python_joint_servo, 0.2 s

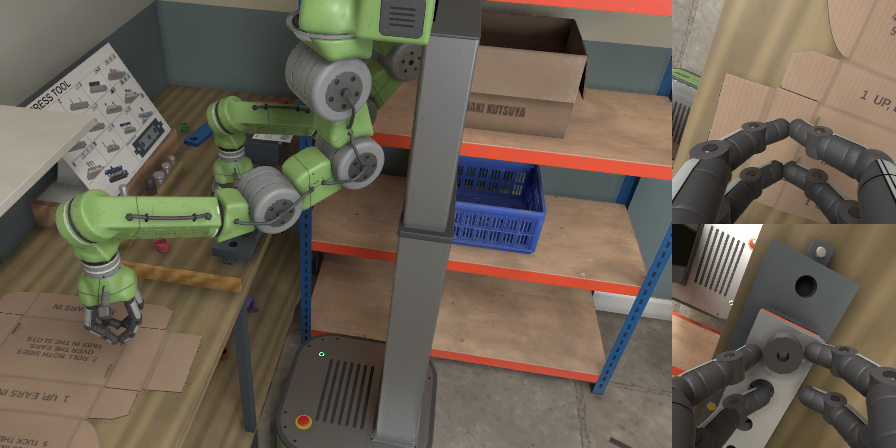R joints -35 -39 71 71 48 -131 55, 344 -12 86, 0 0 -100, 89 46 0, 31, tips 18 -24 146, 18 23 146, -18 19 144, -18 -19 145. L joints 40 -17 78 48 127 139 -69, 400 467 150, 0 0 -100, 91 41 0, 0, tips 18 10 146, 18 -3 146, -18 -6 146, -18 7 146. Torso joints 766. Base. Camera -97 1131 985, 13 -78 -62, -98 -19 3
right.servo_j([-0.611, -0.676, 1.248, 1.243, 0.833, -2.284, 0.964])
right.gripper.move(0.031)
right.move_thumb(0.018, -0.024, 0.146)
right.move_index(0.018, 0.023, 0.146)
right.move_middle(-0.018, 0.019, 0.144)
right.move_ring(-0.018, -0.019, 0.145)
left.servo_j([0.698, -0.293, 1.355, 0.830, 2.211, 2.424, -1.208])
left.gripper.move(0.000)
left.move_thumb(0.018, 0.010, 0.146)
left.move_index(0.018, -0.003, 0.146)
left.move_middle(-0.018, -0.006, 0.146)
left.move_ring(-0.018, 0.007, 0.146)
torso.move(0.766)
base.move(0.000, 0.000, 0.000)

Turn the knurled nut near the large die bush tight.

right.servo_j([-0.616, -0.608, 1.180, 1.267, 0.856, -2.325, 0.511])
right.move_index(0.018, 0.024, 0.146)
right.move_middle(-0.018, 0.023, 0.146)
right.move_ring(-0.018, -0.023, 0.146)
left.move_thumb(0.018, 0.008, 0.146)
left.move_index(0.018, 0.001, 0.145)
left.move_middle(-0.018, -0.004, 0.145)
left.move_ring(-0.018, 0.004, 0.145)
